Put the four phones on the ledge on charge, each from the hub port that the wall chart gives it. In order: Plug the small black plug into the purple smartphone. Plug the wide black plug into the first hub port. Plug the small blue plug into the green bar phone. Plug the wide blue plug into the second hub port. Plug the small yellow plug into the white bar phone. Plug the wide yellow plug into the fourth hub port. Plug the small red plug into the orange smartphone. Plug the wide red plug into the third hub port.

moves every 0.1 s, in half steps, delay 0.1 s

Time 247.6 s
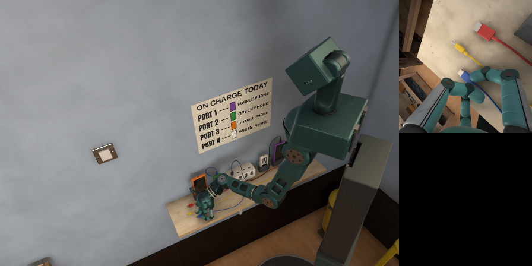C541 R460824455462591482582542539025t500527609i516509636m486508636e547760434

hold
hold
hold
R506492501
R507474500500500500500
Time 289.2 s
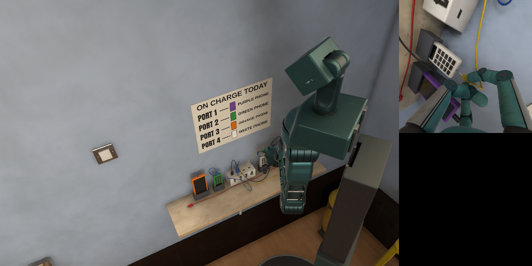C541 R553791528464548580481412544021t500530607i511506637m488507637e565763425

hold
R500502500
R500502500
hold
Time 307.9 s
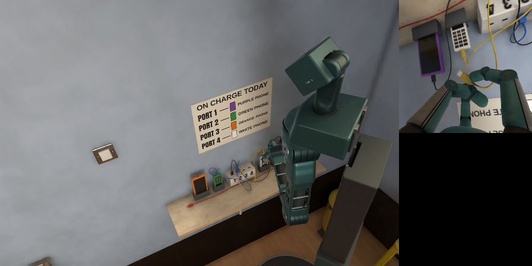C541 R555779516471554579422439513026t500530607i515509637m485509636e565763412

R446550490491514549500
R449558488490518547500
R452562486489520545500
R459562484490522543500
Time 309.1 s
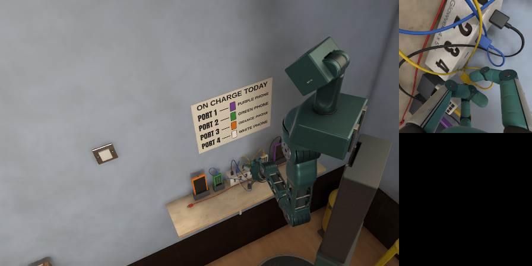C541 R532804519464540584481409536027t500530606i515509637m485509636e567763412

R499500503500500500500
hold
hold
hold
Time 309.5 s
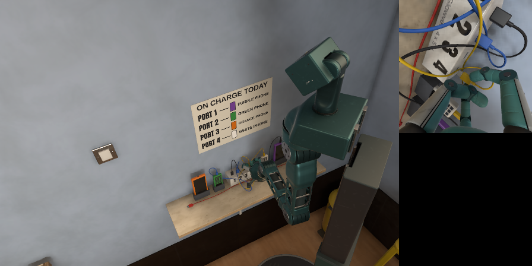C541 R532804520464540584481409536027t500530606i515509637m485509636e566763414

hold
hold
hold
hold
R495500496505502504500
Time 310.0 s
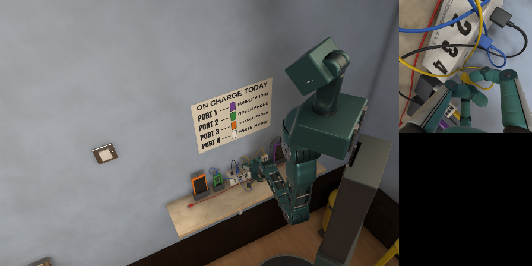C541 R532804520464540584481409536027t500530607i515509637m485509636e566763414

R488500493510504508500
R485502491507502507500
R486502493
R490506495
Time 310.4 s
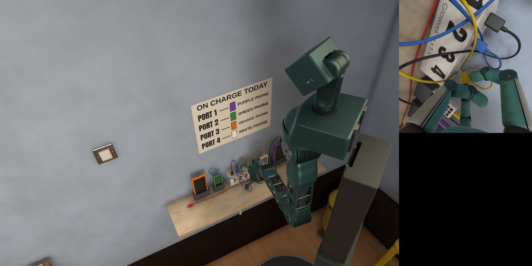C541 R530804519464535587486406532027t500530606i515509637m485509636e567763411

R496508498
R503506501
R507502503
R512500504
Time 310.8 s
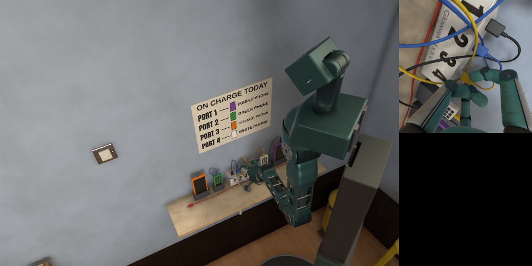C541 R529805518464535586486406532026t500530607i515509637m485509636e567762411

R517498508
R520500509
R521500510
R518500510
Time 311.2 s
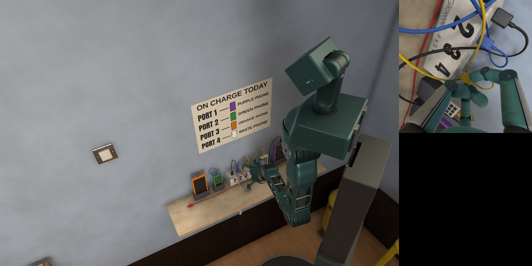C541 R533805520464535586486406532027t500530606i515509637m485509636e567763411

R512500507
R501500502
R492498498
R487498494
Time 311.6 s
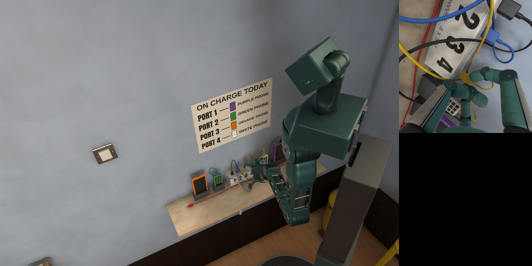C541 R534805521464535586486406532027t500530606i515509637m485509636e566763412

R487500494
R491500497
R494500499
hold
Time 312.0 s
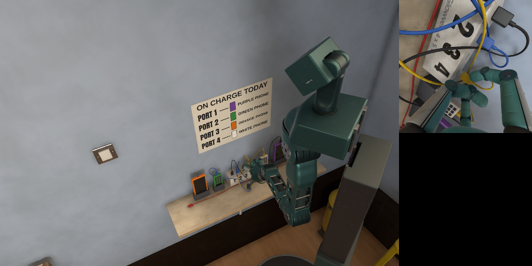C541 R532805520464535586486406532027t500530606i515509637m485509636e567763412

hold
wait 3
R499498498
hold
R499500498
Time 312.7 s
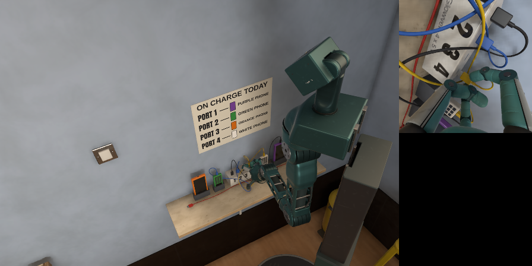C541 R532805520464535586486406532027t500530607i515509637m485509636e567763412

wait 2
R500502500
hold
R500502500
hold
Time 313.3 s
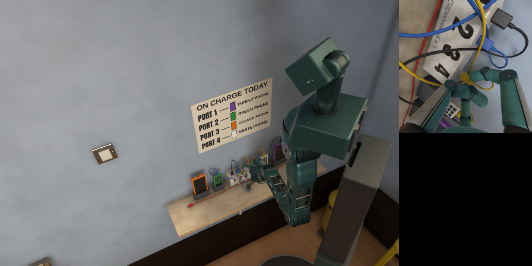C541 R532805519464535586486406532027t500530606i515509637m485509636e567763412

R500502500
hold
R500502500
R500504500
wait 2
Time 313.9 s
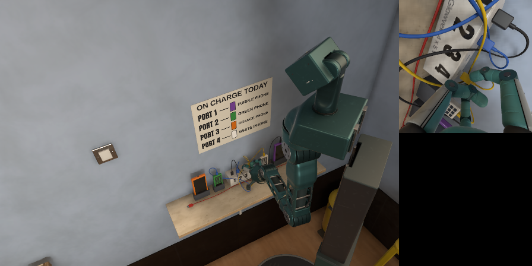C541 R532806520464535587486406532026t500530607i515509637m485509636e567763412

hold
hold
Rt500475527i494496496m506497497
Rt500475528i486492490m514492491
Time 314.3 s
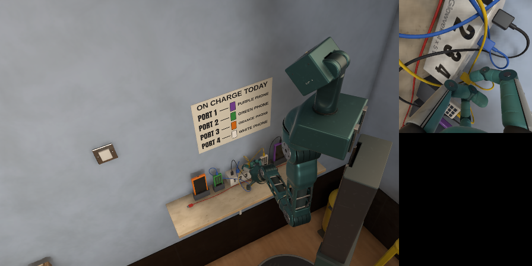C541 R532806520464535587486406532026t500529608i515509637m485509636e567763412

Rt500485516i479488481m521488482
Rt500503495i476486478m523487479
Rt500506492
hold
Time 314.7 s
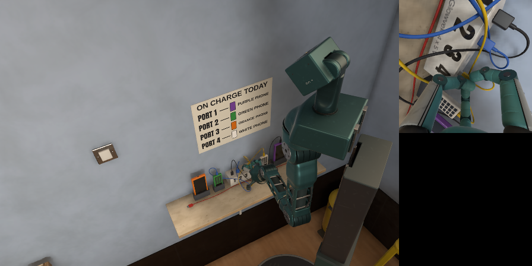C541 R532806519464535586486406532015t500513627i515509637m485509637e567763412

R500502500t500501500
Rt500512490
Rt500514483
hold
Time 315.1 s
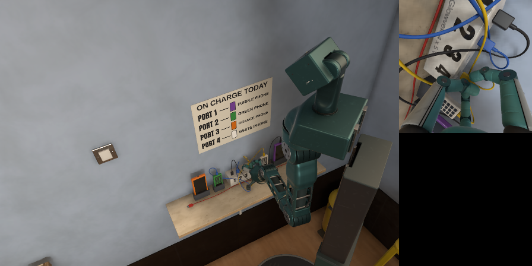C541 R532806519464535586486406532021t500522618i515509637m484509637e567763412

Rt500505492
hold
hold
hold
hold
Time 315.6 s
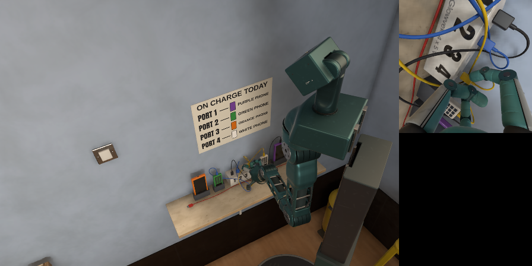C541 R532806519464535586486406532026t500530607i515509637m484509637e567763412

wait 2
R500504500
R500508500
R500510500
R500510500
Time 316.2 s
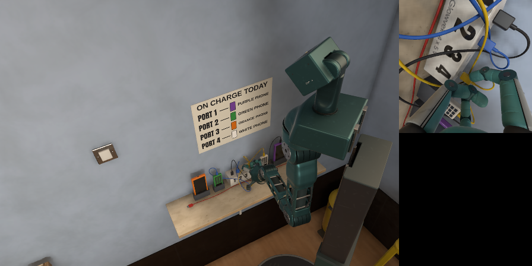C541 R532806519464535587486406532027t500530606i515509637m484509637e567763412

R500512500
R500514500
R500514500
R500516500
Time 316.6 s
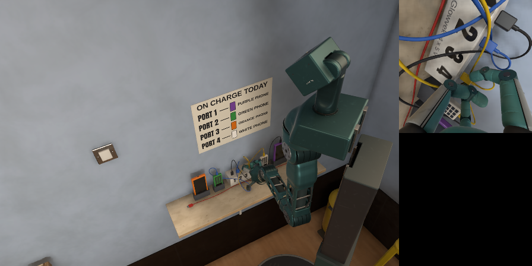C541 R532807520464534587486406531027t500530607i515509637m484509637e567763412

R500514500
R500514500
hold
hold
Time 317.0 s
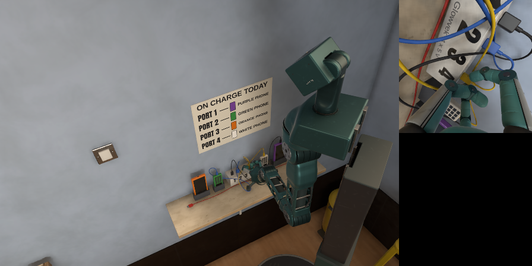C541 R532808520464534587486406531027t500530606i515508637m484509637e566763412

hold
hold
hold
hold
hold
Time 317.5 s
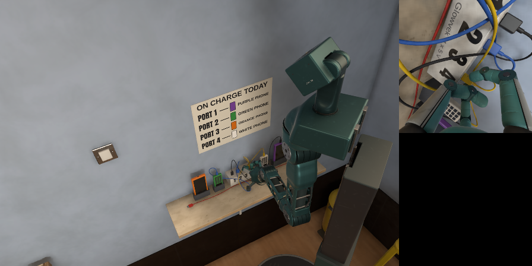C541 R532809520464534587486406532026t500530606i514508637m484509637e566763412

hold
hold
R501504497t500476521i497498500m504497500
R501502497t500454529i502501500m499500500
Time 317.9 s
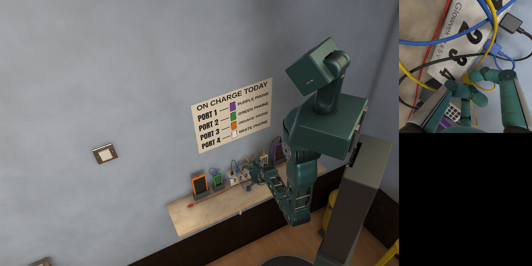C541 R532809520464534587486406532026t500530607i514508637m484509637e566763412

R500502500t500454523i506504499m496503499
Rt500460518i507504498m495503498
Rt500464516i505503500
Rt500476510
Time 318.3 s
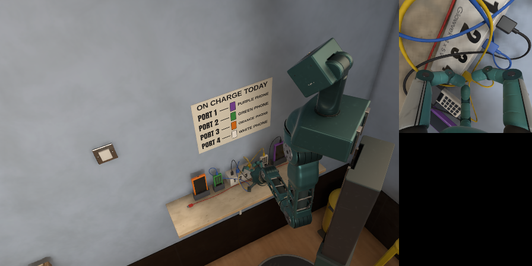C541 R533808517464536586486407533022t500487628i520511636m481511636e567763411

Rt500479511i500500501
R497510509t500479512
R503506491t500479514m500500501
R511496474t500478515
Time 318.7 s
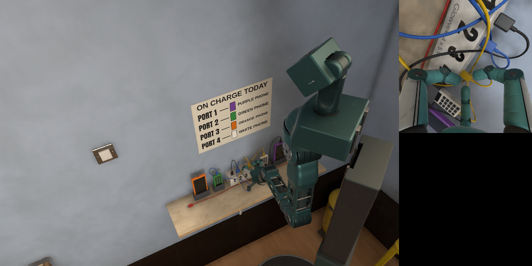C541 R532806518464535586486406532027t500481628i521512637m480512636e567762411

R518468472506500501500t500478513
R517420489518500502500t500505500
R515400505525500505500t500514496
R515392519527500504500t500515495
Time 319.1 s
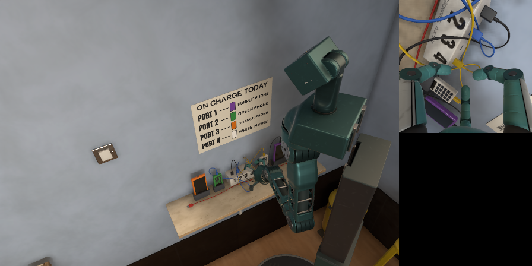C541 R535797514464529588486404526038t500465641i520512637m479512637e568761403

R520394530527500497500t500508497
R530400538525498486500t500503498
R542410539525496472500
R553422534522496460500
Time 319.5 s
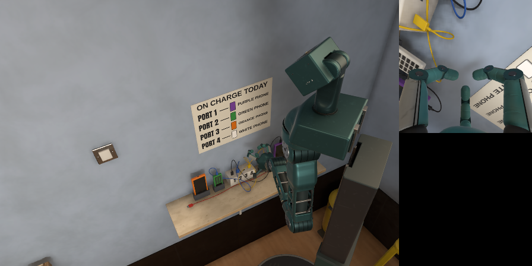C541 R541774521463514592481402508030t500477637i520512637m479512637e567761404

R561438525517496453500
R562450519512498449500
R563466516507500448500
R564474518502502448500
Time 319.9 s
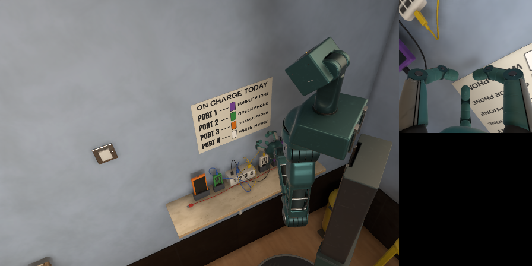C541 R552763525465516592453412497030t500477636i520512637m479512637e564762410

R566484517498502449500
R566490514493502449500
R566496514491500449500
R568502513487500451500
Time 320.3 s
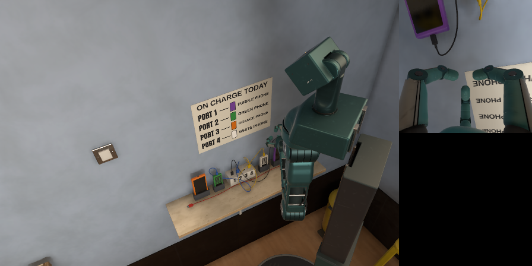C541 R566759529473528592423436498030t500477636i520512637m479512637e564763417

R565510512483502452500
R565514512478502452500
R563518512475500454500
R560522511472498456500
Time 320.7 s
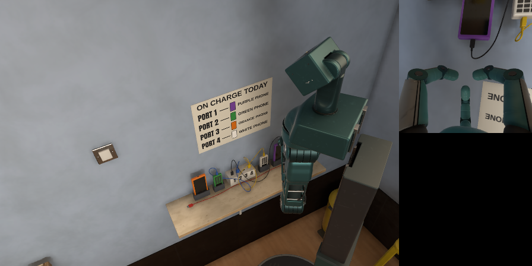C541 R582762532488549586404471504030t500477636i520512637m480512637e565763425

R556528509468496459500
R553532508466496462500
R550536508464494464500
R548540507461494466500
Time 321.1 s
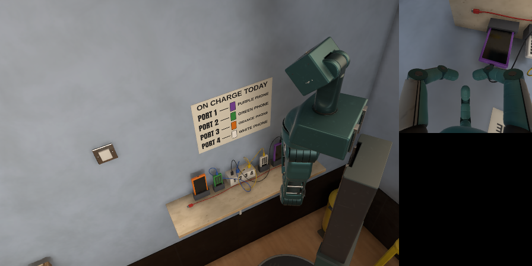C541 R595768533503569572400501503030t500477636i520512637m480512637e566762434

R542544506460492468500
R537548505459490470500
R533552503458488472500
R529554500458488475500
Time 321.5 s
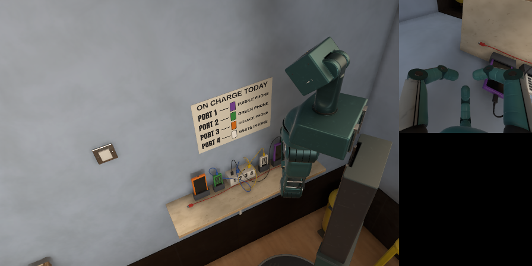C541 R604778534517585549403523492030t500477636i520512637m480512637e568760443

R526556500459486477500
R522558500459484477500
R517560496462486482500
R512558497467486486500
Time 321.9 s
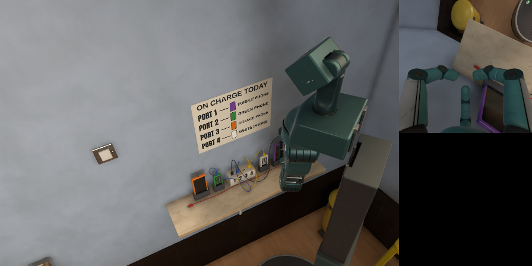C541 R609791533528593524410534473030t500477636i520512637m480512637e568758449

R508556497474488489500
R505552497480490491500
R502542496
R502530499
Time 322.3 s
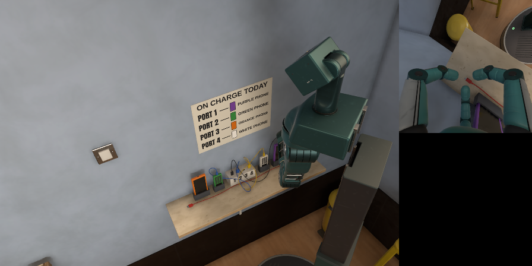C541 R611803532534594509415534460030t500477636i520512637m480512637e569756453

R500516500
R500506500
hold
hold
hold
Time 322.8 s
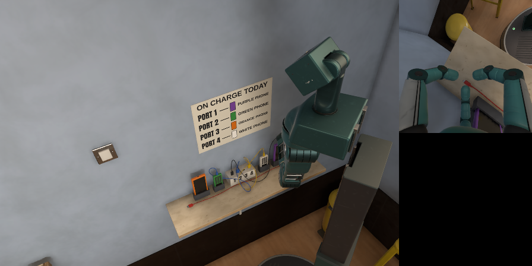C541 R611806532533594510415534460030t500477636i520512637m480512637e569756453

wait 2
R500504500t500494500i505503500m495503500
R500508500t500489502i510506503m490506503
R500510500t500487508i514508511m486508511
R500510500t500484515i512507513m488507513
R500512500t500483512i513508510m487508510
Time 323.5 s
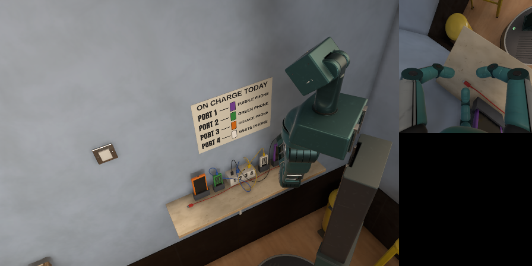C541 R611807532533594510415534460046t500469638i527516639m473516639e569756453

R501510502t500482507i515509506m485509506
R503510501t500484502i517510503m483510503
R502510499t500483500i517510501m483510501
R499512498t500482500i516509500m484509500
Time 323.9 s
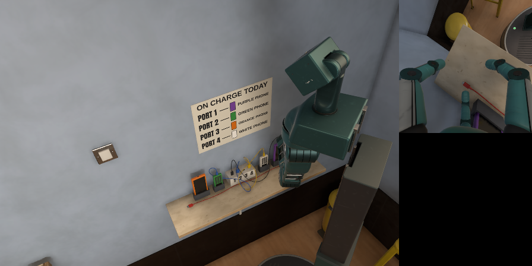C541 R612809532533594510415535460089t500447653i545526652m454526652e569756454

R499514498t500483500i515509499m485509499
R500520500t500484500i514508500m486508500
R502526499
R505526490t500494500i504503500
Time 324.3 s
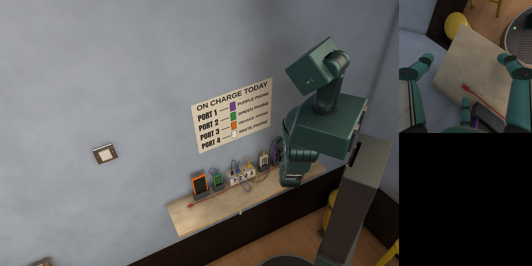C541 R612812532533594510415534460136t500424653i566538653m434538653e569756454

R509520480
R514512470
R517504463
R517500460
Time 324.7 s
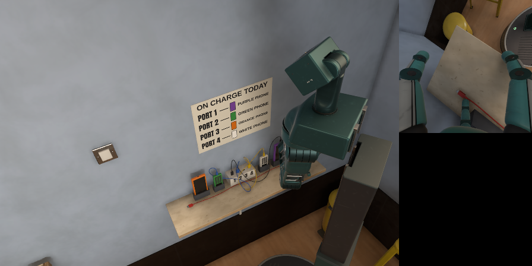C541 R613817528533594510415534460148t500415653i573542653m427542653e569757451

R517500460
R515500461
R517498463
R514490470
